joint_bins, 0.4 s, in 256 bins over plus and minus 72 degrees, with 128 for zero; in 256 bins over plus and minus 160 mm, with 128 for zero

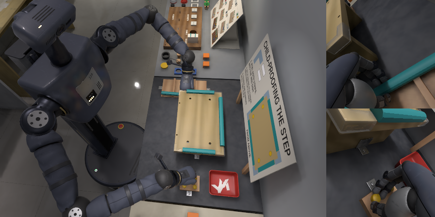R joints 60 40 -79 88 66 -43 3, 582 -122 29, 0 0 -100, 70 72 0, 10, tips 15 32 124, 24 58 125, 6 56 125, -10 42 59, -22 41 53. L joints 46 77 -73 102 112 -46 -69, 414 324 27, 0 0 -100, -26 97 0, 17, tips 15 -31 125, 24 -62 125, 6 -63 125, -10 -40 66, -21 -39 60. Torso joints 662. Base. Camera 646 -363 1035, -26 47 -85, 92 38 -7

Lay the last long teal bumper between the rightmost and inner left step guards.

128 128 128 128 128 128 128 1 128 125 129 128 128 128 128 130 129 128 129 127 128 129 127 128 128 128 128 128 128 128 0 129 120 125 127 133 127 127 133 126 128 128 124 129 128 125 128 128 128 128
